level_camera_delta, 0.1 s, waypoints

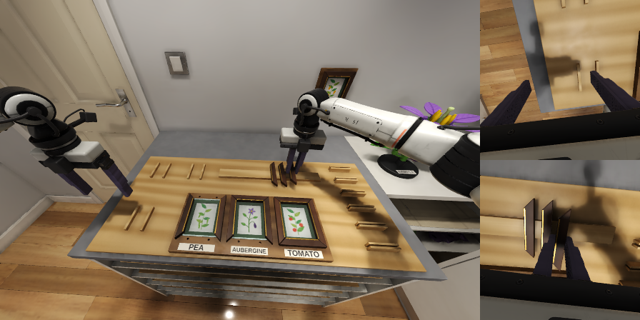R 196 437 416, 1 100 0, 99 -1 -11, 19. L -393 388 284, 1 100 0, 100 -1 -5, 116. Base. Head 3 43. Camera 501, 0 68 73, 100 0 0

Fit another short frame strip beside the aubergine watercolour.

R488493483500512500489 L500500500499501501500 B500500500 E499498
